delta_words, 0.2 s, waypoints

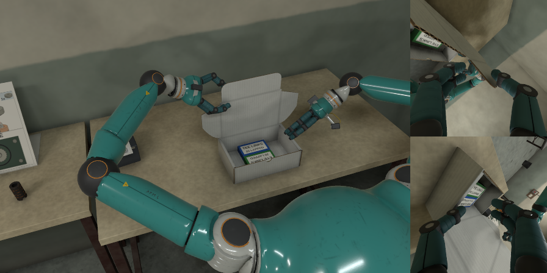R 236 726 857, -77 59 -23, -21 -59 -78, 46, tips 0 -32 146, 12 31 147, -12 31 147. L 22 589 883, 82 45 34, 6 -67 74, 45, tips 0 32 146, 12 -31 147, -12 -31 147. Base. Camera 837, -4 65 76, 100 6 0

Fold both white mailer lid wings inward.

R left 4 down 12 near 2 tipaway 0 open 1t500500500i500501500m500500500 L right 12 down 12 away 4 tipaway 4 cw 2 tipleft 2 close 1t500500500i500500500m500500500 B501500500
